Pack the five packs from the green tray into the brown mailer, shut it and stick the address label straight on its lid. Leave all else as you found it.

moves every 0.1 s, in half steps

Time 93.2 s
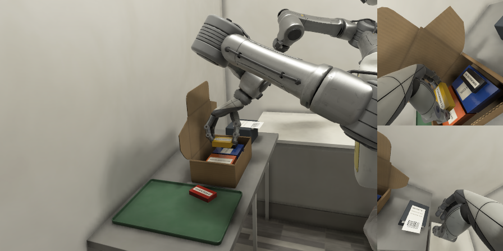C520 R571578572501600500427501569024t515531634i525571635m506571636r489571631e682540571 L521611510487594467592500462063t512489634i525411635m507410636r489415632e527518443

L517502546t499485499
L511500521t499485499
Lt499485499
L503500498t499485499
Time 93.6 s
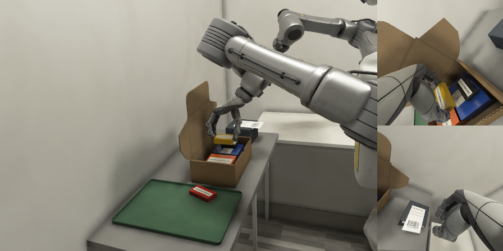C520 R571578572501600500427501569024t515531634i525571635m506571636r489571631e682540571 L523611517486594468592500461063t512489634i525411635m507410636r489415632e530520447

Lt499485499
L506504499t499485499
L506516501500498500500t499485499
L507530503500496500500t499485499
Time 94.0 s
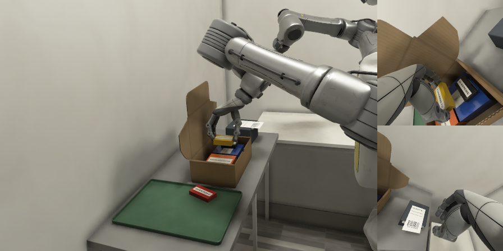C520 R571578572501600500427501569024t515531634i525571635m506571636r489571631e682540571 L523613517486594468593501462063t512489634i525411635m507410636r489415632e530521447

L506538501t499485499
L506538499t499485499
L505534497t499485499
L506526499t499485499
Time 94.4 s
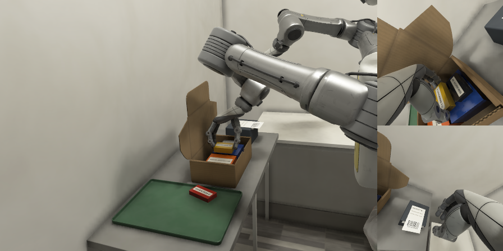C520 R571578572501600500427501569024t515531634i525571635m506571636r489571631e682540571 L523621517487594468593500463063t512489634i525411635m507410636r489415632e530526450

L506514499t499485499
Lt499485499
Lt499485499
Lt499485499
Lt499489499i500507500m500504499
Lt500496500i500502500m500501500
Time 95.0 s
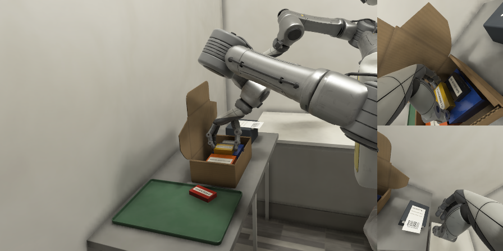C520 R571578572501600500427501569024t515531634i525571635m506571636r489571631e682540571 L523622517487594468593501463063t512489634i525411635m507410636r489415632e530527450

Lt500501500i500499500m500499500
Lr500499500
Lt500501500i500499500m500499500r500498500
Li500499500m500499500r500498500
Lt500502500i500497500m500497500r500496500
Lt499506500i500493500m500494500r500492500
